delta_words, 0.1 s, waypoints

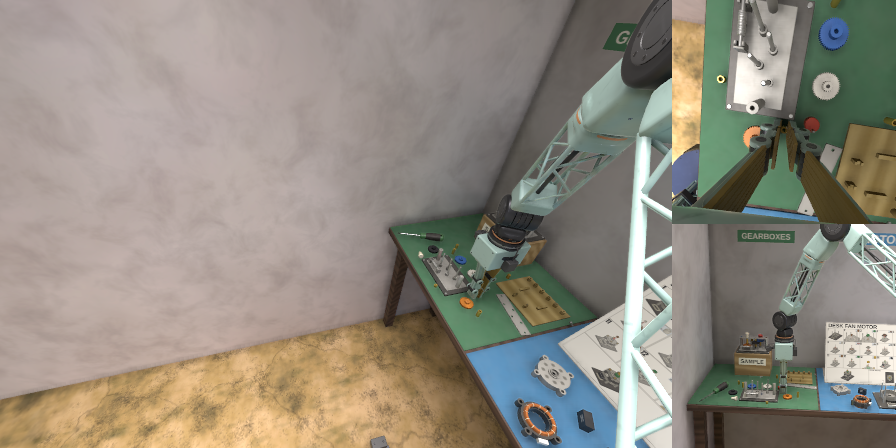R 483 753 553, 0 100 0, 97 0 24, 10. Camera 1598, 0 63 77, 100 0 0

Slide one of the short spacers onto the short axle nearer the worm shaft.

R right 10 up 40 away 30 ccw 1 close 10
